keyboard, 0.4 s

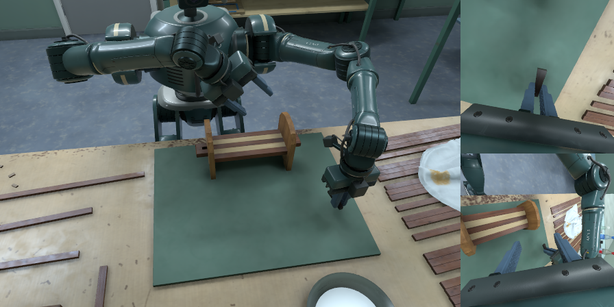R 55 475 631, 62 75 24, 75 -65 11, 66. L 265 678 497, -3 100 3, 96 2 26, 11. Base. Camera 735, 0 72 70, 100 0 0

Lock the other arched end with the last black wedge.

L> a60 r61 w53 i10 q27 j15 x11
